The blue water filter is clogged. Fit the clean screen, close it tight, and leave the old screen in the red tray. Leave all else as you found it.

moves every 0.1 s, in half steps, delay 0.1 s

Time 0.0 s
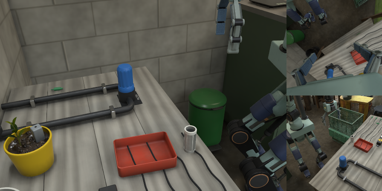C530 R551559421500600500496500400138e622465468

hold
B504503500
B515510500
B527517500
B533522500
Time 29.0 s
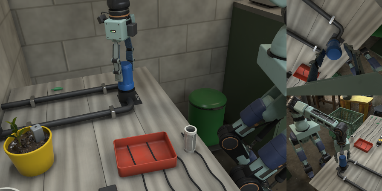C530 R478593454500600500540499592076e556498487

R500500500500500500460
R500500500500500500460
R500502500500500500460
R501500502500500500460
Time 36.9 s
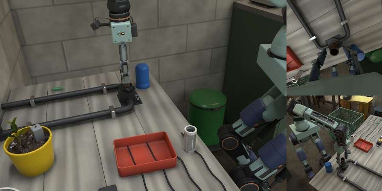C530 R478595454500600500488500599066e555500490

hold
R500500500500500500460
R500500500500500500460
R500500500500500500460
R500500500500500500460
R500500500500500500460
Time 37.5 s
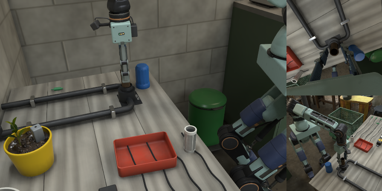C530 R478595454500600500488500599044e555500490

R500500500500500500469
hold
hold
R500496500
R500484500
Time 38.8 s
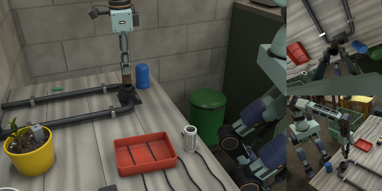C530 R481583441500600500488500599029e556496483

R522510397e486512455
R522508397
R520508398
R521510400
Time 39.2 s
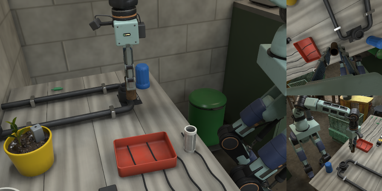C530 R486586416500600500488500599029e552499468

R521510400
R521508400
R520510404
R518512415
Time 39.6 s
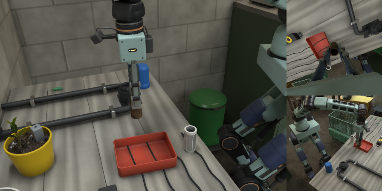C530 R490588394501600500488500599029e551504454

R515516430
R509522448
R506528467
R503526482
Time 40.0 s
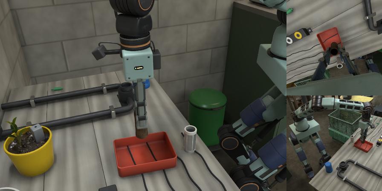C530 R493592381500600501488499599029e550509445

R502518493498500501500
R502508499
hold
R498500501
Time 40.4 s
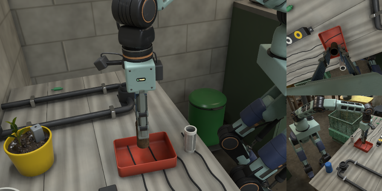C530 R493595379500600500488500599029e550510445

hold
hold
R500520500
R500540500
R500548500
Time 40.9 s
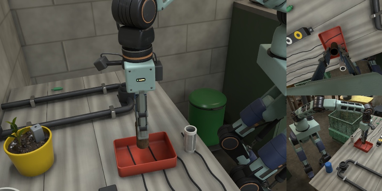C530 R493598379500600500488500599029e549511445

R500540500
R502528499
R499516498
R500506500
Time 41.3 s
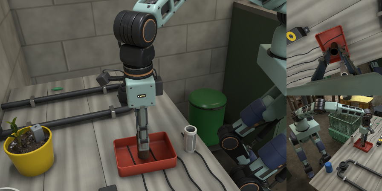C530 R493606379500600500488500599029e548514445

hold
hold
R500502500500500500533
hold
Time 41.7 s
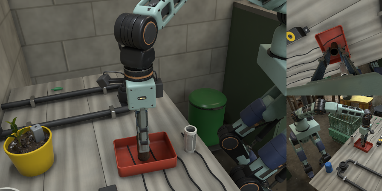C530 R493606379500600500488500599029e548514445

hold
hold
hold
hold
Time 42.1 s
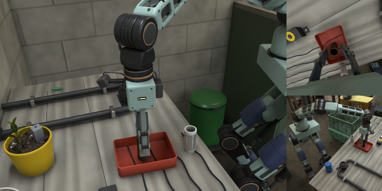C530 R493607379500600500488500599063e547514445

R500488500
R500466500
R501444502
R507432502
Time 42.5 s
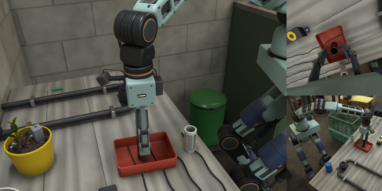C530 R493602379500600500488500599063e549511445

R528438506e515464519
R554458513
R576480520
R587492522
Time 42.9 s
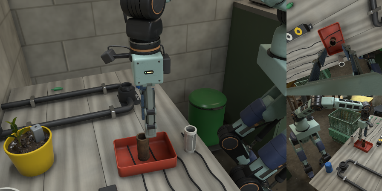C530 R501591381500600500488500599063e554500451

R587502522502500499500
R578508519
R563514513
R544522510
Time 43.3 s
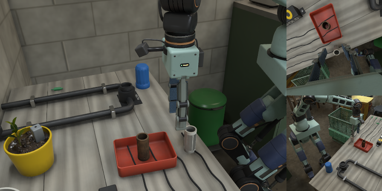C530 R519591385499600500488500599063e561491457

R528526506
R514524504
R504516502
hold
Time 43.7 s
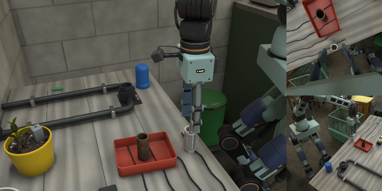C530 R524596386500600500488500599063e561490457

hold
hold
R502518499
R502534499
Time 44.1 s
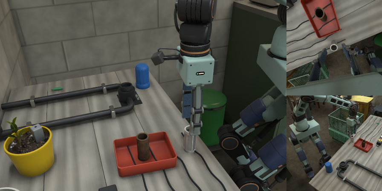C530 R524597386500600500488500599063e561491457

R502540499
R502538499
R501530502
R500520500
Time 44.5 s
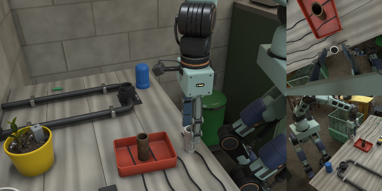C530 R525605386500600500488500599063e558494455

R500510500
hold
hold
R500500500500500500460
R500500500500500500460
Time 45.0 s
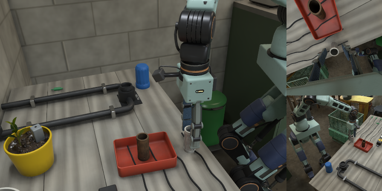C530 R525607386500600500488500599063e558494455

R500500500500500500460
R500500500500500500460
R500500500500500500460
R500500500500500500468
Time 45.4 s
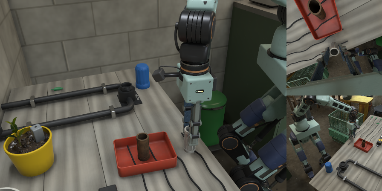C530 R525607386500600500488500599030e558494455

hold
hold
R500496500
R500474500
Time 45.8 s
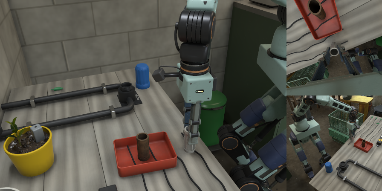C530 R525607386500600500488500599029e558494455

R500448500
R498422504
R493408511
R482422528
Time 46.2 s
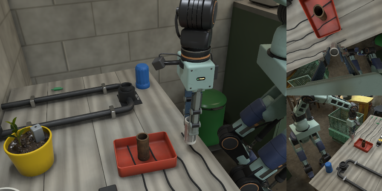C530 R524595386500600500488500599029e563488458

R470450545
R454480564
R444496580
R438506589
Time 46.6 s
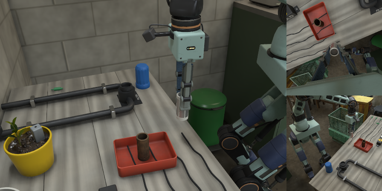C530 R517585397500600500488500599029e565486467

R438506589
R438506589
R437506588
R439504586
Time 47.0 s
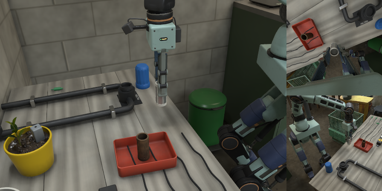C530 R504586417500600500488500599029e563488476

R439504586
R439504586
R442506584e483526540
R447504577
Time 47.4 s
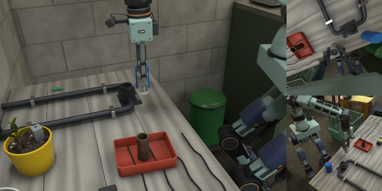C530 R492587434500600500488500599029e561491482

R452504570
R459502557
R467502545
R477502532
